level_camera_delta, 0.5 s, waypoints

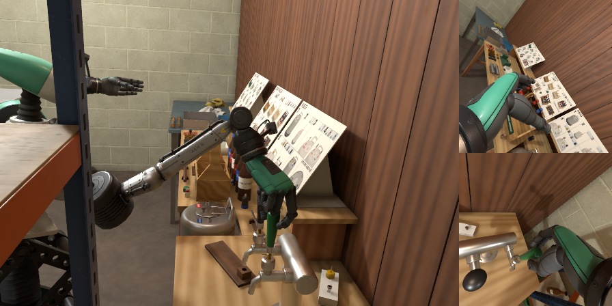R 118 373 704, -2 100 1, 76 2 -65, 28, tips 14 25 124, 24 68 125, 6 69 125, -9 40 61, -21 40 55. L -359 217 1455, 99 8 -8, -8 -2 -100, 96, tips 15 12 123, 21 -106 124, 4 -106 125, -13 -107 122, -28 -104 102. Base. Camera 1494, 2 31 95, 100 -6 0

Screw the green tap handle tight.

R501501502502385499499t501501500i500499500m500498500r499500505l501499505 L501500500 B500500500
